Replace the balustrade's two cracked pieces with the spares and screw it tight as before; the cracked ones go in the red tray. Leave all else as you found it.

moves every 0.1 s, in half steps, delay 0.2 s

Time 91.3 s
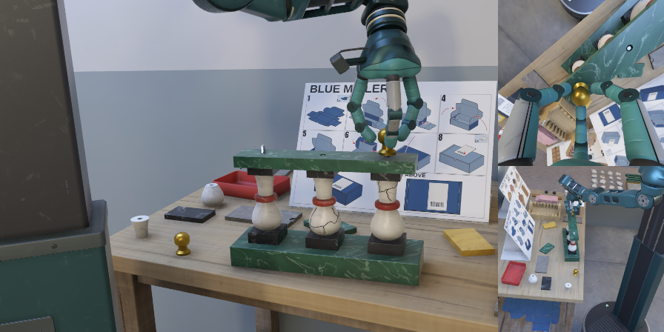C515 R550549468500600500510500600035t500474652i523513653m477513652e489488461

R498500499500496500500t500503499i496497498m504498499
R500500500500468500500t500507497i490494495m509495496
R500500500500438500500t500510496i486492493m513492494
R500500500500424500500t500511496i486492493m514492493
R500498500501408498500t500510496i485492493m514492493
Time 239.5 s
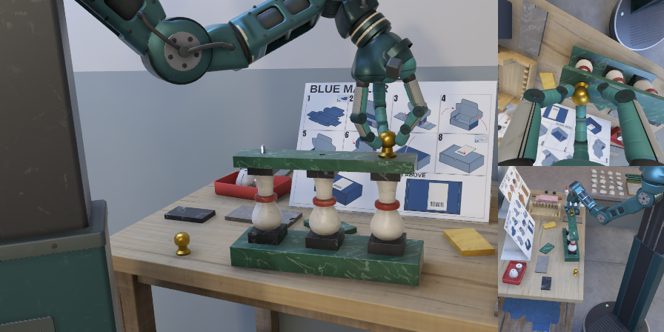C515 R550551468507600501423504564024t500479651i518510651m482510651e471511454

R499500502499586502500
R499500502499566502500
R500500500499558502500
R500500500499552502500
R500500500499532502500
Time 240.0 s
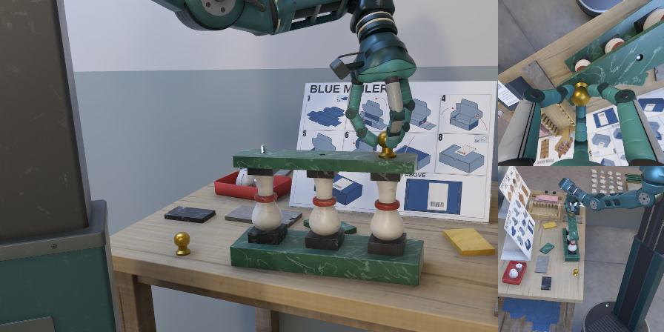C515 R550551468506600496490505599024t500479651i518510651m482510651e484494462

R498500499
hold
hold
hold
hold
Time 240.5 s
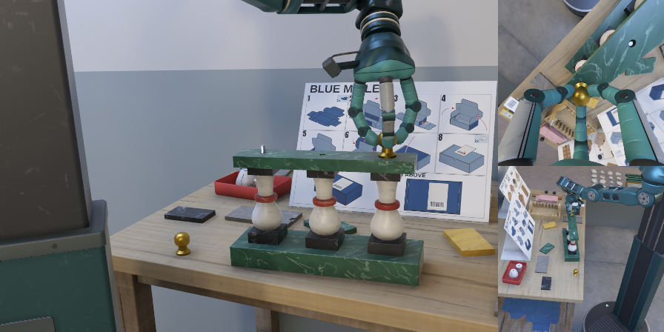C515 R550550468504600494515505599024t500479651i518510651m482510651e490482463

Rt500505498i493496497m507496497
R500500500500496500500t500499500i499500500m501500500
R500500500500476500500i501500500m499500500
R500500500501456498500t500499500
R498500499500448500500
R498500499500444500500
R500500500501426498500
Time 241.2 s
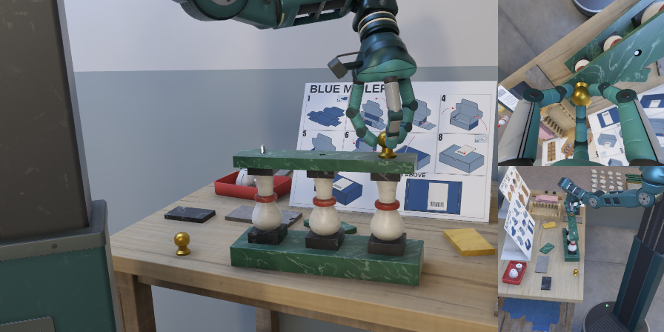C515 R550551468505600496493505600028t500478651i519511652m480511652e486490462

R500500500501402498500
R498500499500388497500
R500500497500382497500
R500498497501382498500
R501498498500384500500t500498501i502501501m499501501
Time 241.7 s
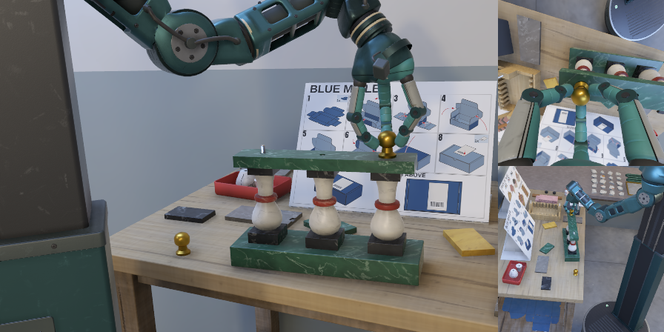C515 R550551468506600501428504569028t500477651i519511652m481511651e473509456

R503500500500418497500t500500501i499499500m501499500
R501500498501466498500t500511496i486492493m514492493
R498500499500526500500t500521490i474485484m526485484
R499500502500582500500t500523487i470483479m530483479
R499500502500612500500
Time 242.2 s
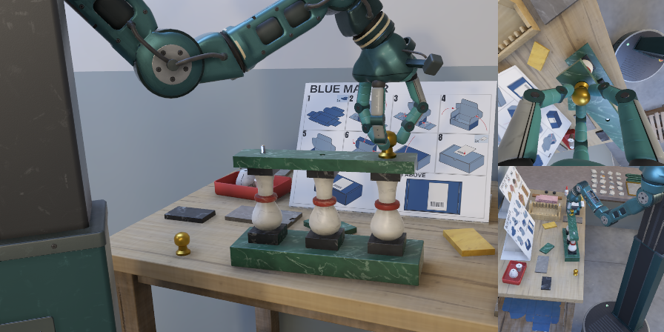C515 R550551468504600505400505497025t500479651i518510651m482510651e469515447

R499500502500618500500i472484480m528484480
R499500502499620502500i472484481
R499500502499618502500
R500498500499600502500
R500498500499574502500
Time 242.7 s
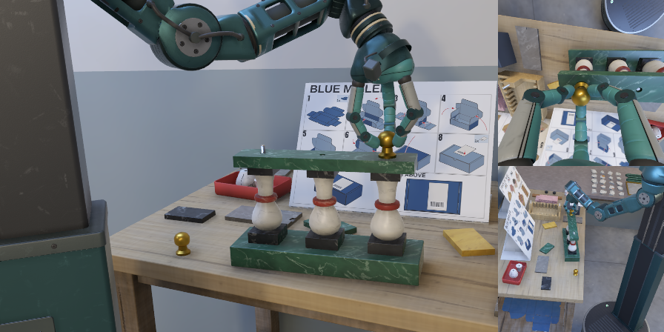C515 R550551468507600499446504584023t500480651i517510651m483510651e475507457

R499498502499558502500
R499500502500554500500
R497498500500548500500
R497498500500528500500
hold
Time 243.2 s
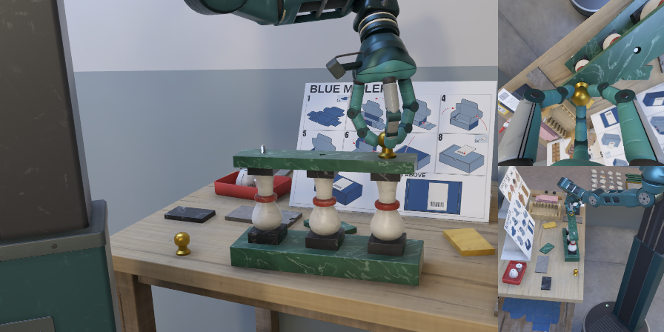C515 R550551468505600495507505600023t500480650i517510651m483510651e487488463

hold
Rt500519490i474485483m526485483
Rt500509496i487493494m512493494
Rt500499500i500500501m501500500
R498498499500498500500t500499500i501500500m499500500
R500500500500478500500t500499500i501501500m499501500
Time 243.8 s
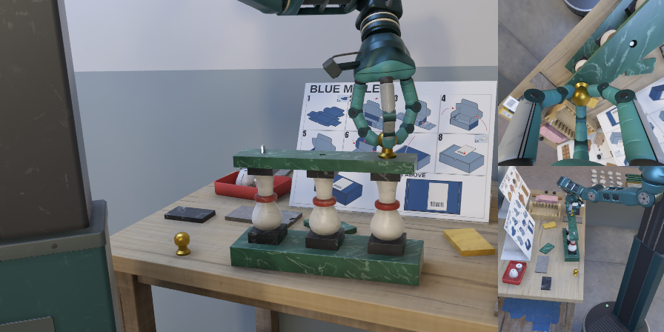C515 R550551468505600494514505599023t500480651i518510651m483510651e489483463

R500500500500458500500t500499499i501501499
R498500499500450500500
R498500499500448500500
R500500500500430500500
R500502500501404498500t500496502i503502502m498501501
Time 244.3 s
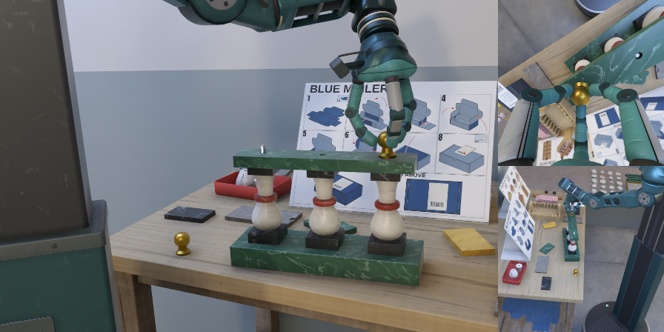C515 R550550468505600496488505599029t500477650i520511651m480511651e484494462

R498500499501388498500t500499501i498499500m503498499
R498498496500384497500t500509497i487492494m514492494
R500498497500382497500t500519492i476486486m523487486
R501500496501382498500t500496502i503502502m496502502
R502498497501412498500t500506498i492495497m508495496
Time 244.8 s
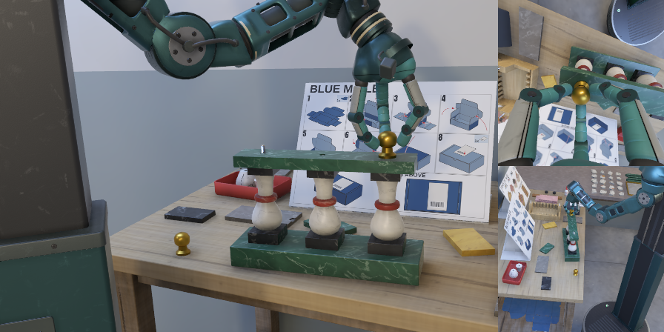C515 R550551468506600501422504562030t500475651i520512652m481511651e472511454

R504498498501460498500t500516493i480488489m520489489
R503500500500520500500t500524487i471483480m530483479
R502500501500578500500t500522488
R502500501502610501500
R502500501500620500500m528484480
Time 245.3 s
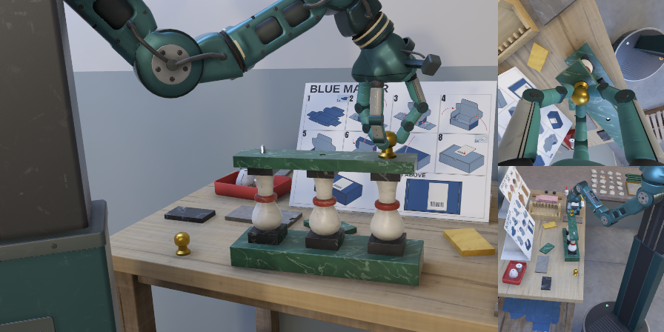C515 R549551468504600505400505497024t500479651i517510651m483510651e469515448

R503502500499622502500
R501502498499622502500m527484481
R501500498497606500500
R501500496497578500500
R498500496499560502500
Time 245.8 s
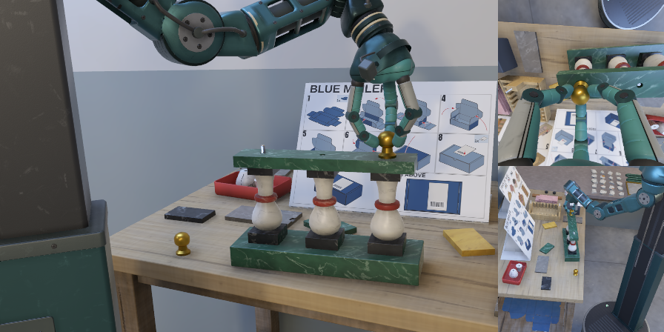C515 R550551468507600499453504588023t500478651i517510650m484509650e478503459

R496500495500556500500m525485483
R496500495500552503500
R495498494500536503500
R492498494t500524488m523486484
hold
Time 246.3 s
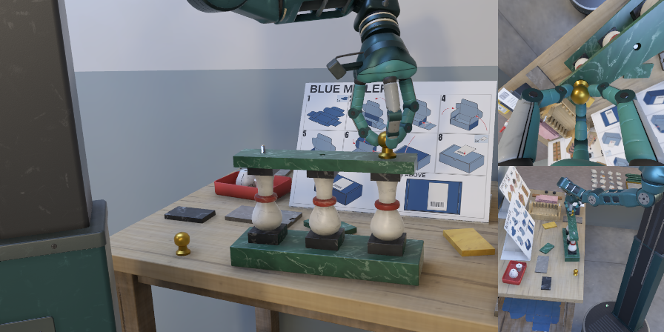C515 R551551469505600495508505600022t500477651i518510651m486508650e489485463

hold
Rt500520490i478486486m520488487
Rt500508497i491494496m508495496
Rt500499500i501500500m501500500
Rt500499500m499500500
Rt500498500i501501500
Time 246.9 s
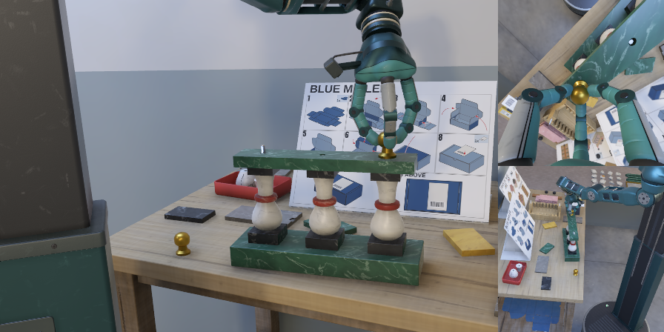C515 R550551468505600495513505599024t500477651i518510651m485509650e490482464

Rt500498500i502501500m500500499
Rt500497500i503501500m500500499
Rt500499500m500500499
hold
Rt500501500
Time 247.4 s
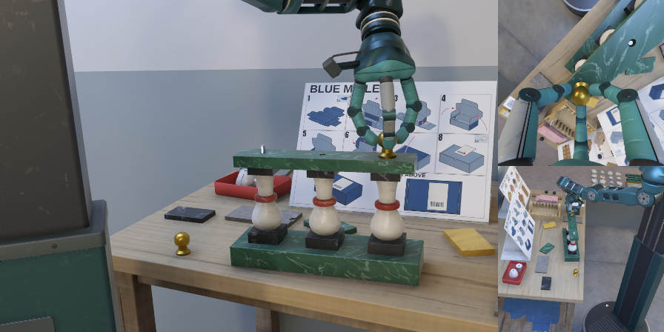C515 R550551468504600494515505599031t500473651i521512651m481511651e490482463

Rm501499499
hold
Rm502499499
hold
Rm503498499
Rt500498501i502501501m498501501
Rt500499501m496502502
R500500500500498500500t500499501m495503502
Rm497502501
R500500500500496500500
R502500501500480500500
R500500500500458500500
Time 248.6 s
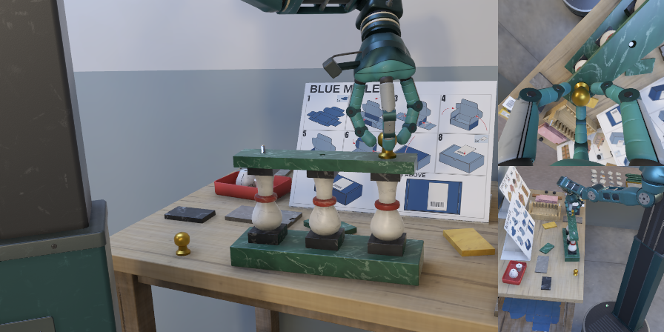C515 R550551468504600495513505599037t500473652i523513652m476514652e490482463

R498500499500448500500
R498498499498448499500
R500500500500432497500
R499502502501406498500
R498500499500390500500t500503499i497499499m503498499
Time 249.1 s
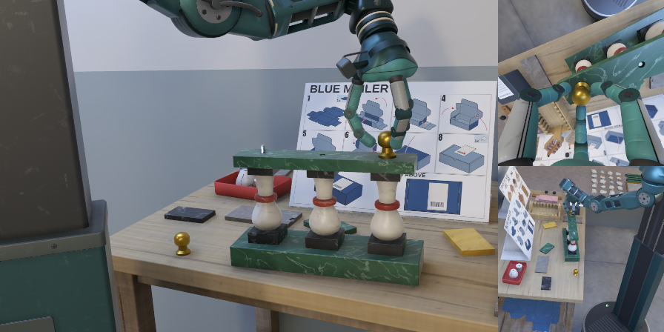C515 R550550468506600496472505596037t500473652i523513652m476514652e482496461

R500498497501384498500t500511496i487493495m513492494
R500498497501382498500t500504499i496498499m505497499
R500498497500382497500t500510496i487492494m513492494
R502498497500408497500t500518491i477487486m521488487
R504500498501456498500t500523488i472484481m527485482
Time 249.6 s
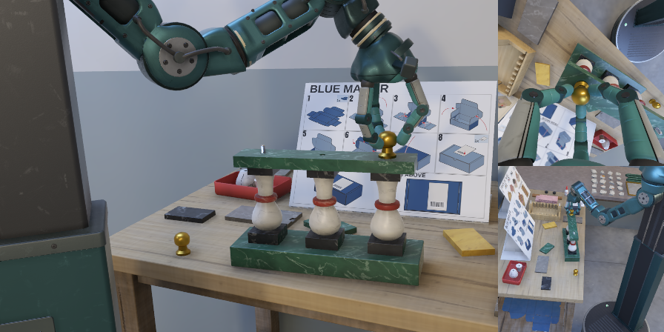C515 R550551468505600504403504524027t500477651i519511651m482510651e470513452

R502500501502514501500i474485482
R499500502502572501500t500520489
R499500502500606500500
R500502500499618502500
R500502503499622502500
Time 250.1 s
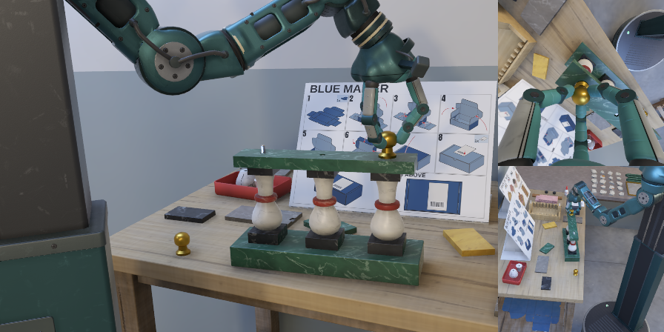C515 R550551468506600504404504527023t500480650i517510650m483510650e469514450

R502502501499624502500
R501500498497608500500
R500500497497582500500
R500500500499564502500
R498500499499558502500
